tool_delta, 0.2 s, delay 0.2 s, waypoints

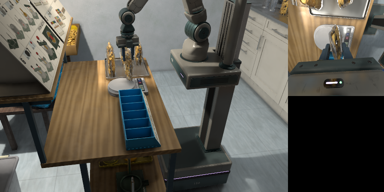R -79 572 1239, 0 100 1, 95 -1 31, 35. Base. Camera 747, 1 55 84, 100 -1 0

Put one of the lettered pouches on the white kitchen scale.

R475456521501499496497 B500500500
